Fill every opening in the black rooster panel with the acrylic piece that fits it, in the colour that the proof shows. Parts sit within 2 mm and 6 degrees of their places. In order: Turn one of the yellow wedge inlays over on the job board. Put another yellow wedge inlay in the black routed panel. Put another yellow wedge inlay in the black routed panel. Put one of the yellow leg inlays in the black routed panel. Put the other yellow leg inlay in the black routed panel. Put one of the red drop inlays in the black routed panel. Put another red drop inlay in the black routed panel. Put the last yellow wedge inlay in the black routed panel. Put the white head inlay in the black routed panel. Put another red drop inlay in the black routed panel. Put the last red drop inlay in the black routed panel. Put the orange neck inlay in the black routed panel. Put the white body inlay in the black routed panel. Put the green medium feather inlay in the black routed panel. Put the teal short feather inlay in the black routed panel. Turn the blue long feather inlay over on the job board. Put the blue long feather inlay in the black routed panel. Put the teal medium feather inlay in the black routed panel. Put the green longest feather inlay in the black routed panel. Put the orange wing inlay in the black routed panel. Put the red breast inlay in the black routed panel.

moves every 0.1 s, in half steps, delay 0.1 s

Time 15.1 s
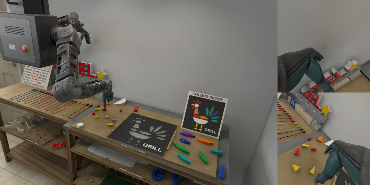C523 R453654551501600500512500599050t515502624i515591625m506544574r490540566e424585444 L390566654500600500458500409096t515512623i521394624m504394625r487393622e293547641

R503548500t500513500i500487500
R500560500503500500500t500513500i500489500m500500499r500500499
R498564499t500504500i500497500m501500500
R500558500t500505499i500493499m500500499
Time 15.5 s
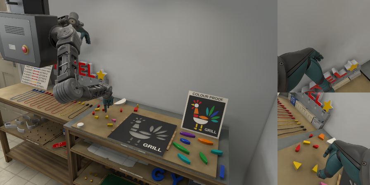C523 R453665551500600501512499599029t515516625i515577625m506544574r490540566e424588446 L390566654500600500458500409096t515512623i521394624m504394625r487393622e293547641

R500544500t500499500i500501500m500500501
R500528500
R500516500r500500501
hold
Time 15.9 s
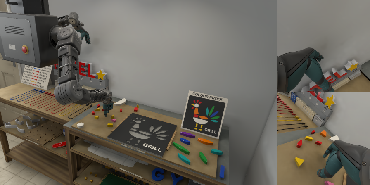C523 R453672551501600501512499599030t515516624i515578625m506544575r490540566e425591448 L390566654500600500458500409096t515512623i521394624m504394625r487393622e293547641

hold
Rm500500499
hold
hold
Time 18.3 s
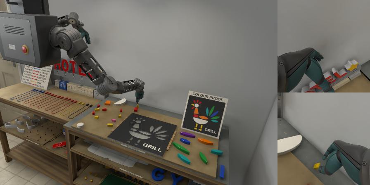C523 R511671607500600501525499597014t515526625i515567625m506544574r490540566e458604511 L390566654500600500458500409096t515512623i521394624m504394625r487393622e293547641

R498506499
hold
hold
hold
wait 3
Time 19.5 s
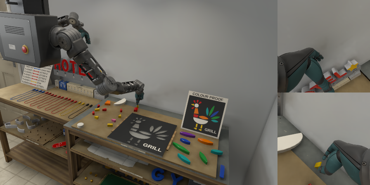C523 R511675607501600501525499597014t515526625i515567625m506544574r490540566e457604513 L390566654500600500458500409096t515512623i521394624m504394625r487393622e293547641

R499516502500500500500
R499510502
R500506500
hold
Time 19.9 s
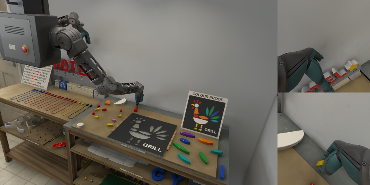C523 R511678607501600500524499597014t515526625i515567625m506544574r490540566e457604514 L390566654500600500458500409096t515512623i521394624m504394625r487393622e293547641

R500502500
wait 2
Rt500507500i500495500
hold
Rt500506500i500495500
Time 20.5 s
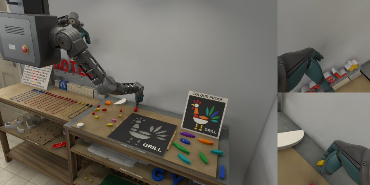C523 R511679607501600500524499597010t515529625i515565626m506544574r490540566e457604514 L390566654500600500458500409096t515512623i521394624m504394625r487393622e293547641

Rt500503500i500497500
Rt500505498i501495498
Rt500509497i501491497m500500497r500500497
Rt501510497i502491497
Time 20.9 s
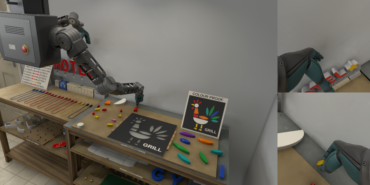C523 R511679607501600500524499597006t515532624i515562625m506544574r490541565e457604514 L390566654500600500458500409096t515512623i521394624m504394625r487393622e293547641

Rm500500497r500500497
R500498500m500500497r500500497
R500490500m500500497
R501480498m500500497r500500497
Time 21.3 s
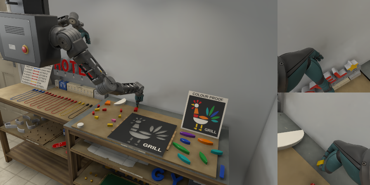C523 R510678607501600500524499597005t515532624i516562625m507544569r490541561e457604514 L390566654500600500458500409096t515512623i521394624m504394625r487393622e293547641

R503468500
R498456499500502500500m500500497r500501497
R476452489499516502500
R451456474499532502500m500500497r500501498e466524440
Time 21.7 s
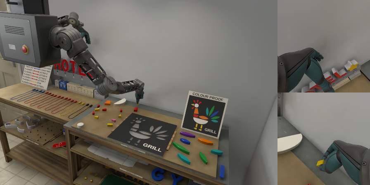C523 R510671607501600500526499597005t515532624i516562625m507544566r490541558e458604511 L390566654500600500458500409096t515512623i521394624m504394625r487393622e293547641

R424476461500548500500e431542436
R412494456500558500500m500501498r500501499
R418516459500556500500
R436530468500546500500
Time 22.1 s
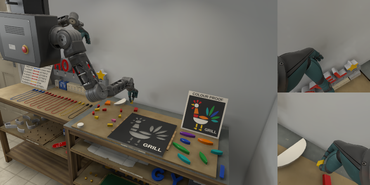C523 R493667598501600500561499579006t515533624i516562625m507545563r490542556e440613497 L390566654500600500458500409096t515512623i521394624m504394625r487393622e293547641

R464534482500528500500
R485530493
R500520500
R502514501
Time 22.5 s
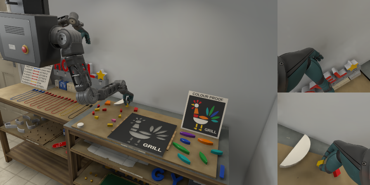C523 R489673595501600500570499571006t515533624i516562625m507545563r490543556e432616497 L390566654500600500458500409096t515512623i521394624m504394625r487393622e293547641

R500510500
R500506500
R500504500
R502504501
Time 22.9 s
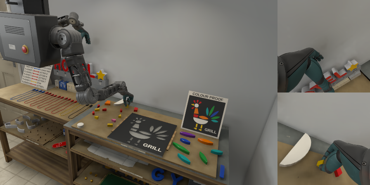C523 R489674595501600500570499571006t515533624i516562625m507545563r490543556e432616497 L390566654500600500458500409096t515512623i521394624m504394625r487393622e293547641

Rt502509497m500500499r500501499
R500502500
hold
hold
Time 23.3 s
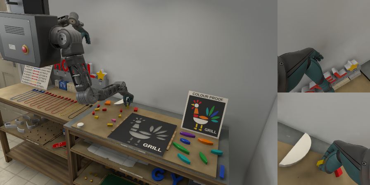C523 R489675595501600500570499571006t516533624i516562625m507545563r490544555e432616498 L390566654500600500458500409096t515512623i521394624m504394625r487393622e293547641

hold
Rt501507498i500493498
R500500500500502500500t500502500i500498500
Rt500499500i500501500
R500498500500498500500t500497500i501503500
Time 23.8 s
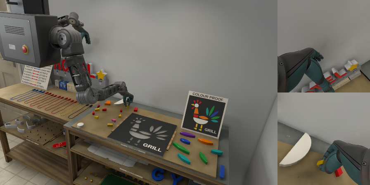C523 R489675595501600500571499571007t516532624i516563626m507545562r490544555e432616498 L390566654500600500458500409096t515512623i521394624m504394625r487393622e293547641

R500496500t500496500i500504500
R500492500i500503500
R500486500t500497500m500499504r500498504
R500478500i499500500m500499506r500499505
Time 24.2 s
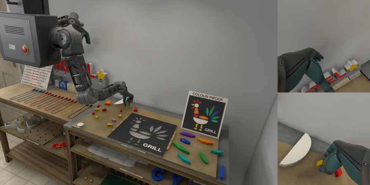C523 R489674595501600500570499572013t516528624i516567625m507545563r490543556e433616497 L390566654500600500458500409096t515512623i521394624m504394625r487393622e293547641

R500474500t499499500i499500500m500500507r500499505
R500476500m500500504r500499505
R500484500r500499505
Rm500500502r500499504
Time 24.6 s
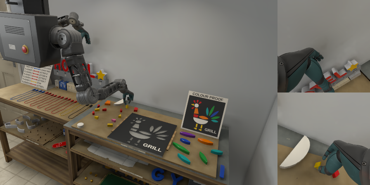C523 R489669595501600500570499572014t515527624i515567626m507544570r490541563e433616496 L390566654500600500458500409096t515512623i521394624m504394625r487393622e293547641

hold
Rm499500502
Rt500505500i500495500m499500503
R500496500
R500490500t500501500i500498500m500500502
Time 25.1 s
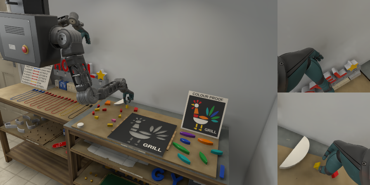C523 R489669595501600500570499572010t515529624i515565626m506544573r490541566e433616496 L390566654500600500458500409096t515512623i521394624m504394625r487393622e293547641

R503482502t501509498i502491498m500500499r500500499
R505478504t500500499i500498500m500500501r500500501
R507482508t501507498i501492498m500500499r500500499
R507492508t499498501i499503501m500500501r500500501
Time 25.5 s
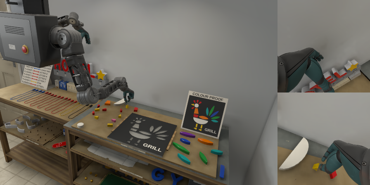C523 R490665596501600500570499572003t516534623i516559625m506544574r490541566e434615497 L390566654500600500458500409096t515512623i521394624m504394625r487393622e293547641

R507504508
R505512504
R503514502
R500512500
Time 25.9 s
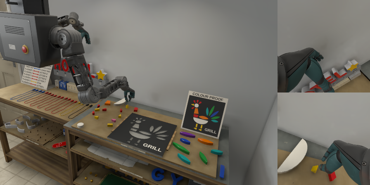C523 R491666597501600500570499572005t515533624i516561626m506544574r490541566e435615498 L390566654500600500458500409096t515512623i521394624m504394625r487393622e293547641

R500508500
R500506500
hold
hold
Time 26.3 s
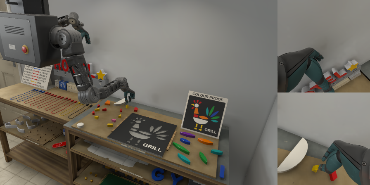C523 R491668597501600500570499572005t515532624i516561626m506544574r490541566e435615499 L390566654500600500458500409096t515512623i521394624m504394625r487393622e293547641

hold
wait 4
R497510500500498500500
R496520499501494498500
R496524499
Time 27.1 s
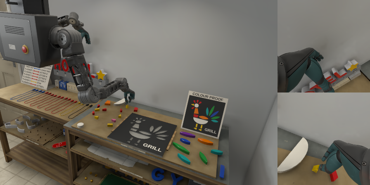C523 R491669597501600501568499573005t515532624i516561626m506544574r490541566e435615498 L390566654500600500458500409096t515512623i521394624m504394625r487393622e293547641

R498520499500498500500
R500512500
R502506501
hold
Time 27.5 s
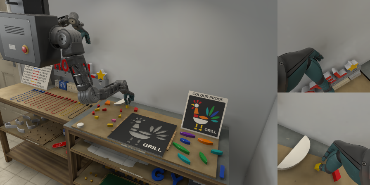C523 R490672597501600501568499574005t515533624i516561626m506544574r490541566e434615498 L390566654500600500458500409096t515512623i521394624m504394625r487393622e293547641

R498504499
R495504493
R492504491
R490506487t501499501
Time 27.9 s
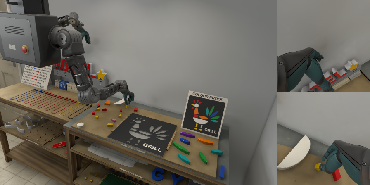C523 R490672597501600501568499574004t515533624i516561626m506544574r490541566e434615498 L390566654500600500458500409096t515512623i521394624m504394625r487393622e293547641

R490506487t501498501
R488506486
R487506487
R487506487t500497501
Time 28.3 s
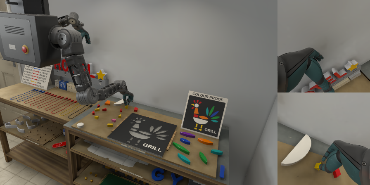C523 R488672594501600501568499574004t515533624i516561626m506544574r490541566e433616495 L390566654500600500458500409096t515512623i521394624m504394625r487393622e293547641

R489504489
R490502490t501498500
R490502490
R490500490
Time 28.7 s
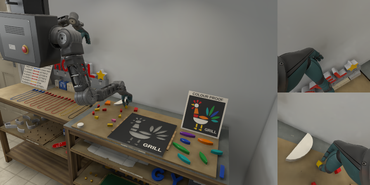C523 R486673592501600500568499573007t515531625i516561626m506544574r490541566e431616493 L390566654500600500458500409096t515512623i521394624m504394625r487393622e293547641

R490498490t500501500
R492496491
R495490493t499502500
R498484496
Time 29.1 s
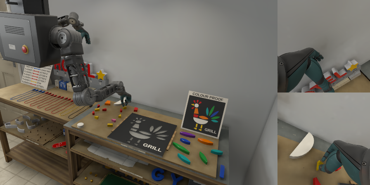C523 R484672590501600501568499573006t515532625i516561626m506544574r490541566e430615491 L390566654500600500458500409096t515512623i521394624m504394625r487393622e293547641

R500482497
R498488499
R498494499
hold
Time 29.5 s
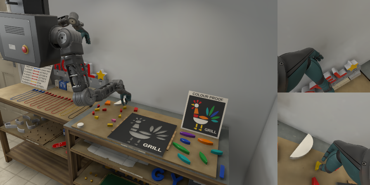C523 R484669590501600501568499574005t515532625i516561626m506544574r490541566e430615490 L390566654500600500458500409096t515512623i521394624m504394625r487393622e293547641

hold
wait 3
R496500463500480500500t500489500i499511500
R488498422500458500500t500483500i499517500
R482500377500440500500
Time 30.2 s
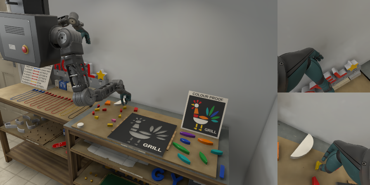C523 R483669586501600500561499579013t515527625i515567626m506544574r490541566e434611480 L390566655500600500458500409096t515512623i521394624m504394625r487393622e293547641

R477502365500430500500
R478506376502434501500
R482508400500446503500
R490510444499470502500
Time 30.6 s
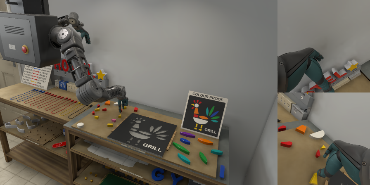C523 R477670561501600501520499598030t515516625i515578626m506544574r490541566e451585457 L390566654500600500458500409096t515512623i521394624m504394625r487393622e293547641

R496510479500488500500
R497510498
R498506499
hold
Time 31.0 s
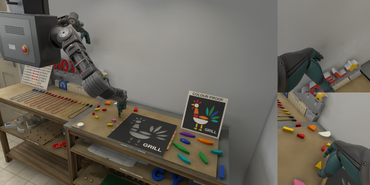C523 R476672557501600501510499599030t515515625i515578626m506544574r490541566e454582456 L390566654500600500458500409096t515512623i521394624m504394625r487393622e293547641

hold
hold
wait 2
R499508502499500502500t500506500i500494500
R499518502
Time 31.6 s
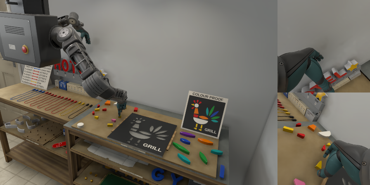C523 R476672557500600501510499599028t515517625i515577626m506544574r490541566e454582457 L390566654500600500458500409096t515512623i521394624m504394625r487393622e293547641

R499522502t500506500i500494500
R500520500t500506500i500493500
R500514500i500493500
R502508501t500505500i500493500
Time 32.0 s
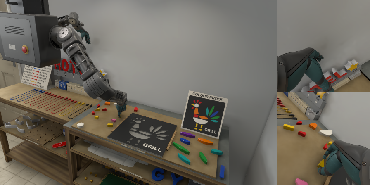C523 R476676557500600500510500599016t515524625i515568626m506543574r490541566e454584458 L390566654500600500458500409096t515512623i521394624m504394625r487393622e293547641

R500504500t500506500i500493500
Rt500502499i500497499
Rt500506498i501493498m500500499r500500499
Rt501510497i502489497m500500497r500500497
Rt501511497
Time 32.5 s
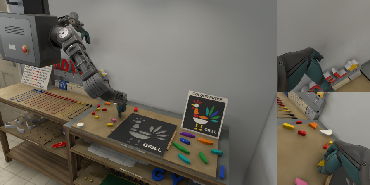C523 R476677557500600500510500599013t515526624i515565626m506544574r490541566e454584459 L390566654500600500458500409096t515512623i521394624m504394625r487393622e293547641

Rm500500497r500500497
Rt501510498i501490497m500500497r500500497
R500498500m500500497
R500490500m500500497r500500497
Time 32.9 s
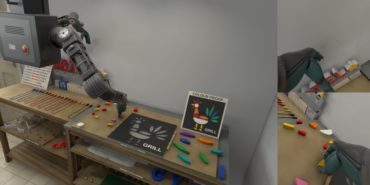C523 R476677557500600500510500599013t515526624i515564626m506544570r490541561e454584458 L390566654500600500458500409096t515512623i521394624m504394625r487393622e293547641

R501478498
R506464487500494500500m500500497r500501497
R512456471500486500500
R518462451500476500500m500500497r500501498e555404488
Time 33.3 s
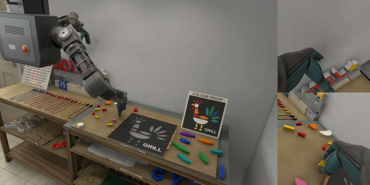C523 R476672555500600500508500600013t515526624i515564626m506544566r490541558e458576456 L390566654500600500458500409096t515512623i521394624m504394625r487393622e293547641

R519476436500470500500e531424483
R518484428500468500500m500501498r500501498e487470472
R519490418499460502500e439520457
R522496400500450503500e415550459
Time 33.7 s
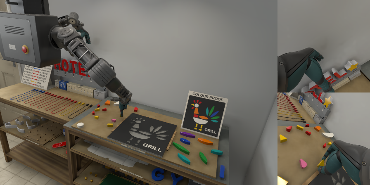C523 R480667542500600500486500599013t515526624i515564626m506545564r490542556e457568450 L390566654500600500458500409096t515512623i521394624m504394625r487393622e293547641

R526498386502440501500e417560473
R529500373502436501500e435556489
R531500367502432501500e463540502
R533502364500432500500e495514506
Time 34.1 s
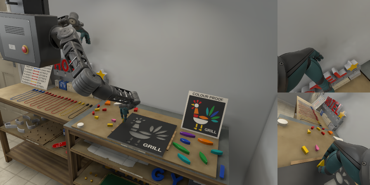C523 R486666518500600501448499585014t515526624i515564626m506545563r490543555e443579447 L390566654500600500458500409096t515512623i521394624m504394625r487393622e293547641

R535504365498432499500e513502510
R534510369498434499500
R528516387497444500500
R522522420496462499500
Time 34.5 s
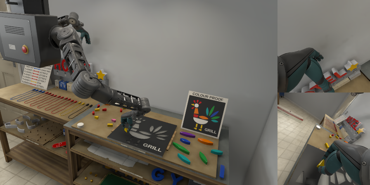C523 R493667491499600501415499553014t515526624i515564626m506545563r490543555e446578448 L390566654500600500458500409096t515512623i521394624m504394625r487393622e293547641

R513524457497478498500
R505524484498490499500
R501520496
R500512500
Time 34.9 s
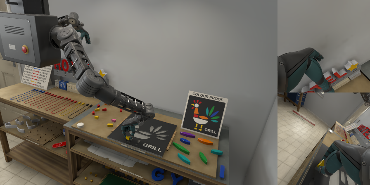C523 R495671483500600501409499541014t515526624i515564626m506545563r490543555e449578450 L390566654500600500458500409096t515512623i521394624m504394625r487393622e293547641

R502508501
hold
hold
hold
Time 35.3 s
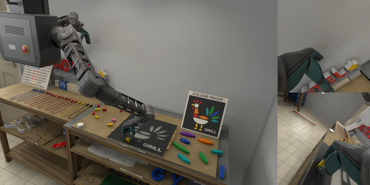C523 R495673483500600500409500541014t515526624i515564626m506545563r490543555e449579451 L390566654500600500458500409096t515512623i521394624m504394625r487393622e293547641

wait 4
R501500498
R501502498500500497500
R501504498
R498508499
R500508500
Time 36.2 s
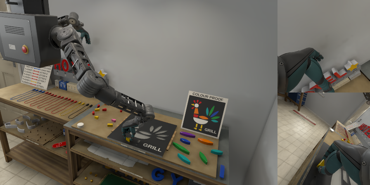C523 R495674483501600500409501541014t515526624i515564626m506545563r490543555e449580451 L390566654500600500458500409096t515512623i521394624m504394625r487393622e293547641

R500508500
hold
hold
hold
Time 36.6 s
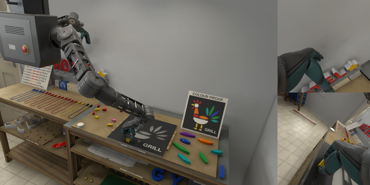C523 R495675483501600500409501541014t515526624i515564626m506545563r490543555e449580452 L390566654500600500458500409096t515512623i521394624m504394625r487393622e293547641

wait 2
R500502500t501505499i501495499
R500504500500502500500t500499500i500499500
R500502500500500500500t500498500i500502500
Rt500496500i500504500
R500496500t500491500i500512500m500500502r500499503
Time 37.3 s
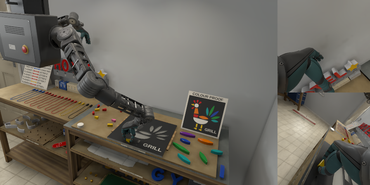C523 R495675483501600500409501541017t515524625i515566626m506545563r490543555e449580452 L390566654500600500458500409096t515512623i521394624m504394625r487393622e293547641

R500494500t500490500i500513500m500501504r500499505
R500490500t500494500i500508500m500500506r500499506
R499484502m500500506r500499506
R492478507m500499505r500499505
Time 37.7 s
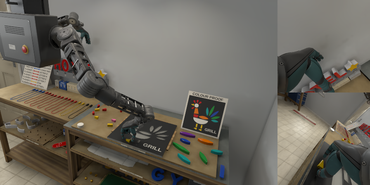C523 R495674483501600500409501541032t515515625i515578626m506545568r490541561e449579451 L390566654500600500458500409096t515512623i521394624m504394625r487393622e293547641

R484474518500498500500t500501500m500499504
R457478545500496500500m500499503r500500502
R432484571502492501500r500500501e461514485
R411492590500492503500e458524492
